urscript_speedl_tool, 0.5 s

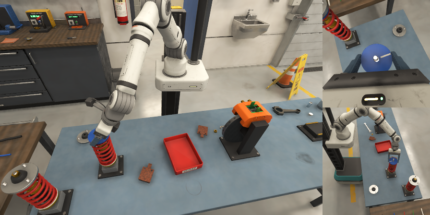R -256 520 412, -58 81 5, 10 1 100, 81. Base. Camera 1528, 0 67 74, 100 -1 0

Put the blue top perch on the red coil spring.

speedl(in_tool([-0.001, 0.000, 0.001, 0.00, 0.00, 0.00]), a=5)
rq_move(17)
set_base([0.000, 0.000, 0.000])
